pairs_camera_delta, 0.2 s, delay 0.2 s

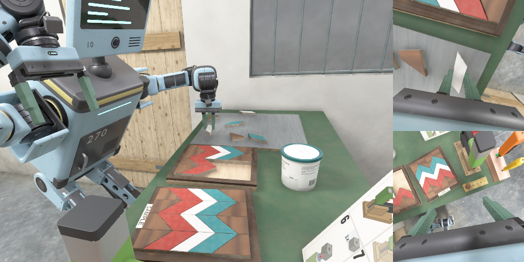R -253 -40 464, 33 93 14, -44 28 -86, 110. L 58 -20 1067, 7 93 37, -97 -3 25, 26. Base. Camera 444, -7 -93 -36

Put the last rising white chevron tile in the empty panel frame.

R: position x=+0 y=+0 z=+0 rotation rx=+0.0 ry=+0.0 rz=-0.1 | L: position x=+5 y=+35 z=-91 rotation rx=-1.2 ry=-13.7 rz=-5.4 grip=-4 | base forward=+0 left=+0 turn_left=+0.0
